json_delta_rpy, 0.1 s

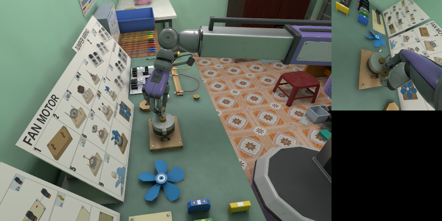R 815 -13 86, 0 -1 -100, 54 84 0, 22, tips 15 29 122, 23 66 123, 6 65 123, -9 32 79, -18 32 70. Base. Camera 816 528 538, -2 -76 -65, -99 9 -7

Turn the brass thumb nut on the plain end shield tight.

{"arm": {"position": {"x": -0.2, "y": -0.4, "z": -0.4}, "rotation": {"roll": 0.3, "pitch": 0.3, "yaw": -9.7}, "grip": 0.05}}
